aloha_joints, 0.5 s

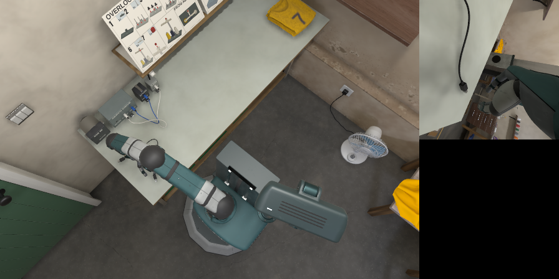R joints 81 52 85 99 113, 147 -374 86, 46 61 -64, -83 55 -8, 16, tips 15 25 124, 16 69 125, 6 43 74. Torso joints 612. Base. Camera 174 72 1583, -22 -21 -95, -65 76 -2
[1.408, 0.909, 1.478, 1.729, 1.975, 0.17, 0.015, 0.025, 0.124, 0.016, 0.069, 0.125, 0.006, 0.043, 0.074, 0.612, 0.000, 0.000, 0.000]

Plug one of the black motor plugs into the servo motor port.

[1.469, 0.994, 1.454, 1.879, 2.104, 0.17, 0.015, 0.024, 0.124, 0.015, 0.069, 0.125, 0.006, 0.043, 0.075, 0.612, 0.000, 0.000, 0.000]
